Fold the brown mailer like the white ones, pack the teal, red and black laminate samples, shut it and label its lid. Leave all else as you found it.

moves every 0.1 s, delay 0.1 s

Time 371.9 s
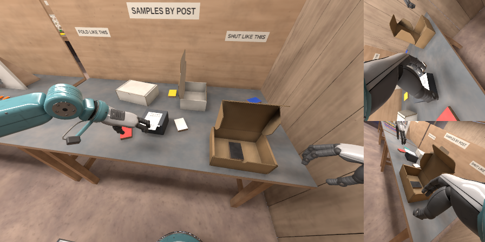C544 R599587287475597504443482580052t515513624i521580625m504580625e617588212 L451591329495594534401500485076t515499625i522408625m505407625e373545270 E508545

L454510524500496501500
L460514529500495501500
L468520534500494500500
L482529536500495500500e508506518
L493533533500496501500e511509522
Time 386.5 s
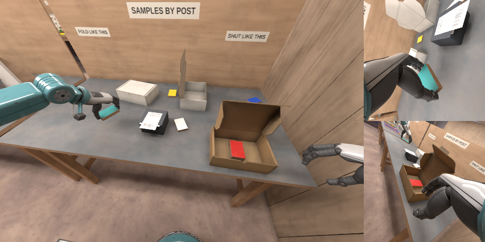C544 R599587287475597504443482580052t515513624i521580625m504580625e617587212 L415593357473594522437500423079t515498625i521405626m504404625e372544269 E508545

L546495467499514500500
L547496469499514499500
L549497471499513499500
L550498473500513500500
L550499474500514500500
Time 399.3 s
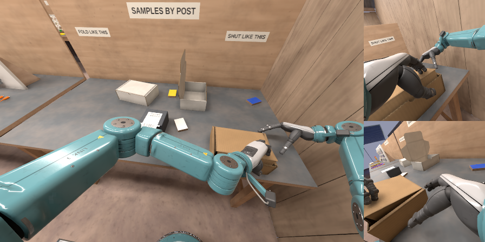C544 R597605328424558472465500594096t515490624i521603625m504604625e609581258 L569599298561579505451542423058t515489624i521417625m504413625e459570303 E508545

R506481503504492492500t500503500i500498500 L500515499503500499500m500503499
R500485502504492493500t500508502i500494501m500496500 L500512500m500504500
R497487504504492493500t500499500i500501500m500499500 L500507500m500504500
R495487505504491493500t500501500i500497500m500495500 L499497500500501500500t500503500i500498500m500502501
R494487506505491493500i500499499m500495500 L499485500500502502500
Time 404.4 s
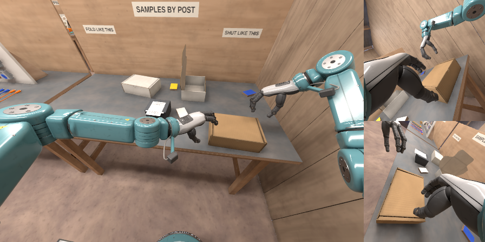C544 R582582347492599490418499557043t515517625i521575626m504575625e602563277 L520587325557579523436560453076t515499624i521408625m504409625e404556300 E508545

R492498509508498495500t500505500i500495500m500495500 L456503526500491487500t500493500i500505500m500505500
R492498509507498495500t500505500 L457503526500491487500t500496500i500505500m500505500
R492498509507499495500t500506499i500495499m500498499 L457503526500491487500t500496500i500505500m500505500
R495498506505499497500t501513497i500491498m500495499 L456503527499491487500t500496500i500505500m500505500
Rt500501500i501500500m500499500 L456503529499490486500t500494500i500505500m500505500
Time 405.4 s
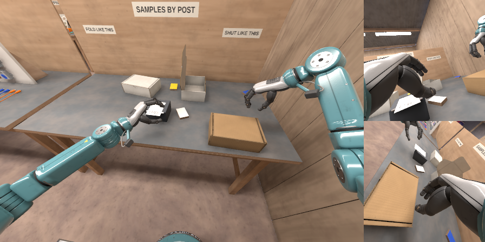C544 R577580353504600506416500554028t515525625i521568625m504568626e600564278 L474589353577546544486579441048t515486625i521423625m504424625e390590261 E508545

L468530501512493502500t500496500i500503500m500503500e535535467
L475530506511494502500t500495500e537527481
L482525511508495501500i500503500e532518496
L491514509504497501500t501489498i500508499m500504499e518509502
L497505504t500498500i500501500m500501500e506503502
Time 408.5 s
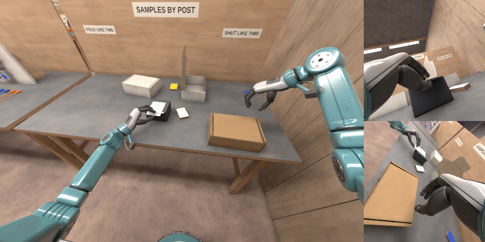C544 R578580354504600506416500554029t515525625i521569625m504568626e600564278 L462604367569537562492589455010t516466624i521442625m504441625e413607259 E508545

Lt500496500i500505500m500505500
Lt500495500i500506500m499500500
Lt500497499i500502499m500501499
Lt500493497i500504498m500503498
Lt501489495i499506496m500506497
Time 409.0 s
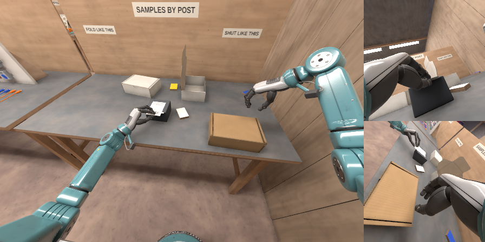C544 R578580354504600506416500554029t515525625i521569625m504568626e600564278 L462604367569537562492589455002t516462625i521448626m504443626e413607259 E508545

hold
Li499506497m500506497
Lm501507497
Lt501491497
hold
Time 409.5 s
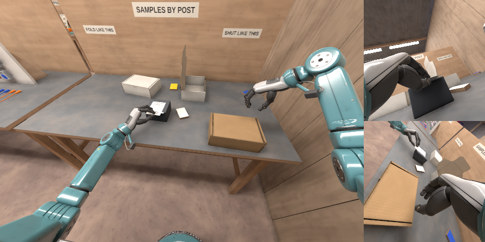C544 R578580354504600506416500554029t515525625i521569625m504568626e600564278 L462603367569537562492589456000t516460623i520448624m504444625e413607259 E508545

hold
hold
L500491500
L500479500i500506498
L502468500
L506462499t500493498m500502499
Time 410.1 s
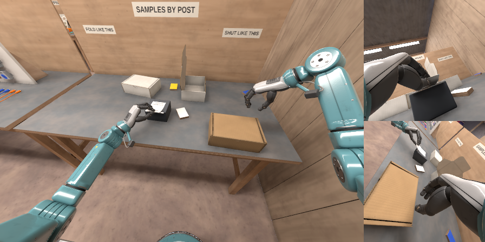C544 R578580353504600506416500554029t515525625i521569625m504568626e600564278 L463598367569538562492589455000t515459623i521448625m505447624e410605259 E508545

L513462499t500496499i500504499m500501500
L522466498i500505498
L534477493t500495498
L543488487501499500500i500504498
L548495483501498500500
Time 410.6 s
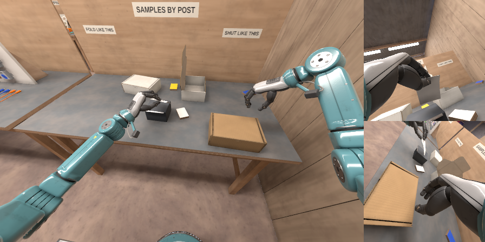C544 R578580354504600506416500554029t515525625i521569625m504568626e600564278 L475581365569538562492589455000t515459623i521448625m505446625e401598265 E508545

L549497481500498500500
L549497481e515503512
L548497482500499500500t500493498i499505498m500503498e520504513
L548498482500499500500t501492497i499506498e526506511
L549498481500499500500t500494498i499505498e531508508
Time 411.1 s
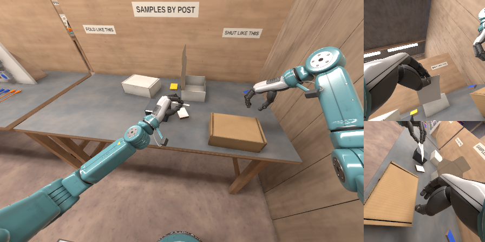C544 R578580353504600506416500554029t515525625i521569625m504568626e600564278 L501580355567537564494589455000t515459623i521448624m504447624e410600270 E508545

L549499481500499500500t500496499i500504499m500502500e536509506
L549499482500498500500e539510504
L549499482m500502499e542509501
L549499483500499500500t500494498i499505498e543507499
L549499484
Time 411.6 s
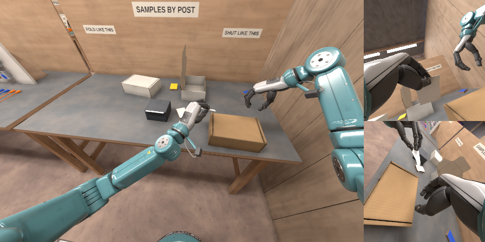C544 R578580353504600506416500554029t515525625i521569625m504568626e600564278 L527579345565537566495589455000t515460623i521448625m504447625e429605273 E508545

L549500485500499500500
L547501489e544499496
L545502492e537493503
L543506495e531487511
L538510497e526485514
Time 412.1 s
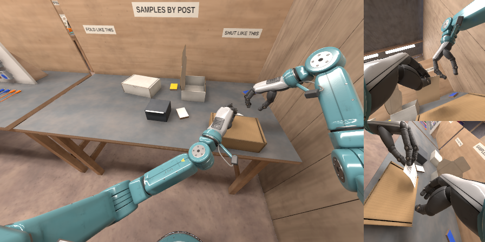C544 R578580353504600506416500554029t515525625i521569625m504568626e600564278 L553579339564537567496589455000t515459623i521448625m504447624e453605272 E508545

L523507499e515490510
L508503500t501494498
hold
hold
hold
hold
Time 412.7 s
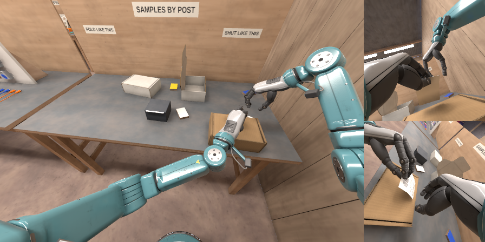C544 R578580353504600506416500554029t515525625i521569625m504568626e600564278 L561582339564537567496589455000t515459623i521448625m504447624e460601276 E508545

L499500501
L499501501
hold
hold
hold
L501504500500504500500e493496508
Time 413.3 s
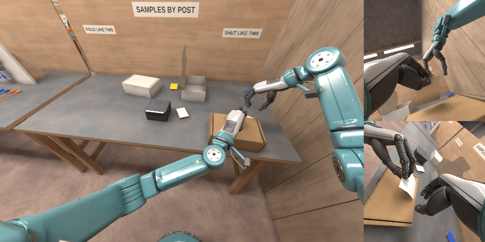C544 R578580353504600506416500554029t515525625i521569625m504568626e600564278 L561582339564537567496589455000t515459623i521448625m504447624e460601276 E508545

L501509500500508500500e487493516
L501514501500506500500e488493515
L500517499e493496509
L499517496e496500501
L498515493e497503496
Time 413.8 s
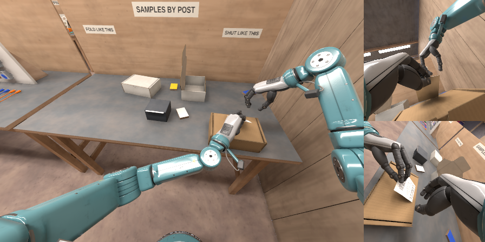C544 R578580353504600506416500554029t515525625i521569625m504568626e600564278 L561588339569537562492589455000t515459623i521448625m504447624e456598281 E508545

L499514492
R497503500 L499514493
R482513504 L499514495
R467525507 L499512496
R468533505503500498500 L499507498
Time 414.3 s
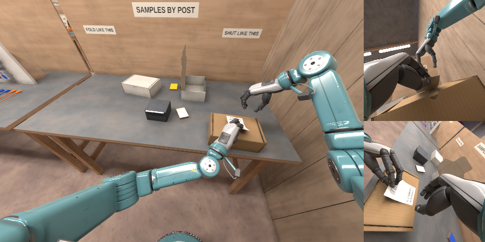C544 R573584355503600506416500554029t515525625i521569625m504568626e599566278 L560596335569537562492589455000t515459623i521448625m504447624e454601278 E508545

R479535500506500497500 L500503499
R490531498507500497500
R496526498506500498500
R499520499
R500515500
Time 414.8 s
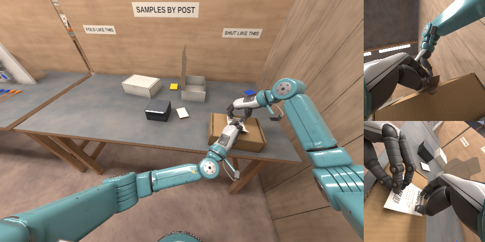C544 R565600355508599515416498554029t515525625i521568625m504568626e596577273 L560597335569537562492589455000t515459623i521448625m504447624e454601278 E508545

R501511500
R501511500i500501501
Lt501492497i500506498m500503499
Ri500502501 Lt501494498i500504498m500502499
Lt501495499i500504499
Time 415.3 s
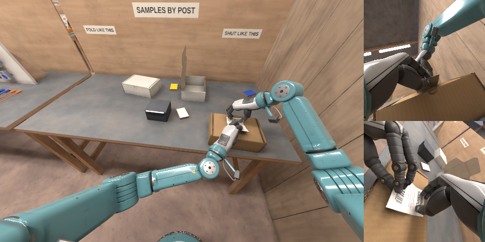C544 R564600356508598516416498554029t515524624i521567625m504568626e596579273 L560597335569537562492589455000t515459623i521448625m504447624e455601278 E508545

Ri500503501 Lt500498500i500501500m500501500
Lt500501500i500499500m500499500
Rt501501500i500504501 Lt500501500m500498500
Lt500502500i500498500m500497500
Lt501503500i500497500m500497500
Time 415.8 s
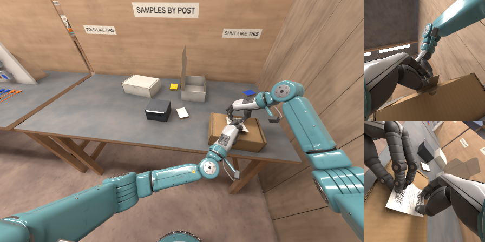C544 R564600356508598516416497554028t515524624i521567625m504568626e596579273 L560597335569537562492589455000t515461624i521447625m504446624e455601278 E508545

Ri500505501 Lt501506500i500493500m500495500
Lt501507500i500493500m500495500
R502511500499500499500 Lt501507500m500496501
Ri501505501 Lt501506500m500497501
hold
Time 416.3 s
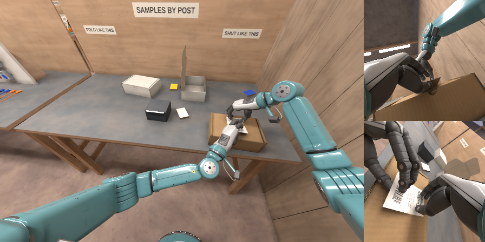C544 R565600355508598517416497554028t515525624i521568625m504568626e596579273 L561597335569537562492589455014t514469624i521440625m504440625e455601278 E508545

Ri501505501 Li500499500
Lt502501500
L498501498
Ri500505502 L497501496t502500501
L496501493t502499501
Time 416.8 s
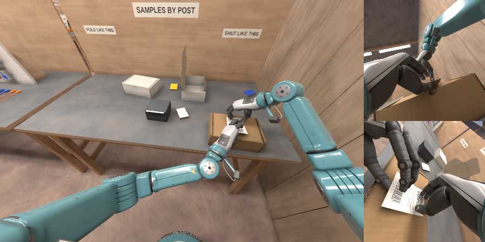C544 R565600355508598517416497554028t516525624i521568625m504568626e596579273 L560597335569537562493589455018t515472624i521439625m504439625e454601278 E508545

L494501491t502498500
Ri500506501 L492501484t503498500
Ri500507501 L491501478
Rt499499500 L491502472t503498500
L490504475498500500500t500496500i500502500m500502500
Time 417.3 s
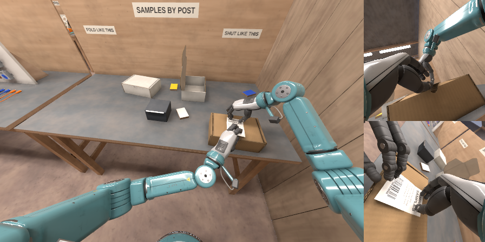C544 R565600356507598517416497554027t516526624i521569626m504568626e596579273 L556597327569537562492589455016t516470625i521438625m504438625e450604275 E508545

L494507481493501501500t499496499m500501500e490506491
L498509490487502502500t500489497i500506498m500504499
L500511495483503502500t499497500i500503500m500503500
Rt499497501 L500512498483503501500t500494498i500503499m500502499
L501514501486503501500t499503501i500498501m500501500
